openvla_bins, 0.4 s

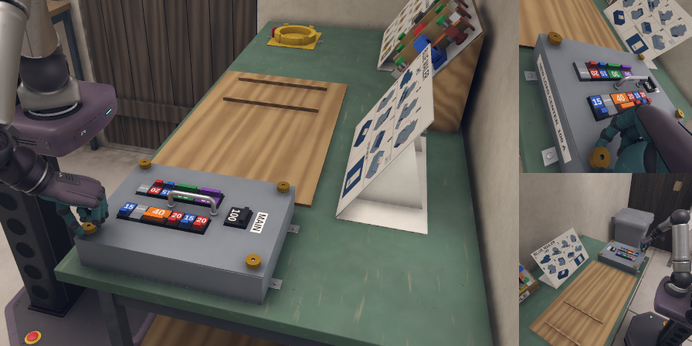R -314 96 889, 0 83 56, 91 -23 34, 8, tips 10 30 124, 22 62 125, 6 45 69, -10 42 62, -22 41 55. Base. Camera 672, 1 -83 -56

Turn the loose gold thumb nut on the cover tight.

128 128 128 128 128 128 1 127 113 132 124 143 133 128 128 128 128 128 128 128 128 128 128 128 128
